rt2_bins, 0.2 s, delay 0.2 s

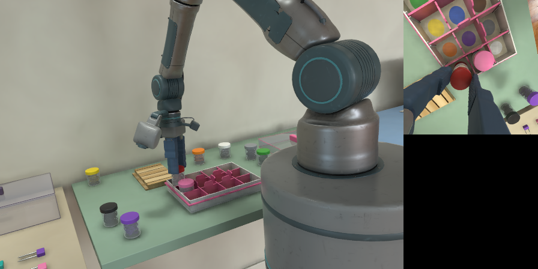R 512 140 83, -8 9 -99, -63 76 12, 39. Base. Camera -428 563 482, 84 -47 -28, -51 -85 -10

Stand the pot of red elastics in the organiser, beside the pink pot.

0 128 128 125 129 128 126 159 128 128 128
